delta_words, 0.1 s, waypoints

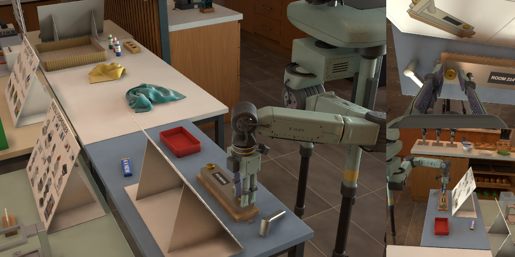R 111 754 996, 0 100 0, -55 0 84, 33. Base. Camera 1621, -2 47 88, 100 4 0

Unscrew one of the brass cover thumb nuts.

R down 1 tipaway 0 B500500500
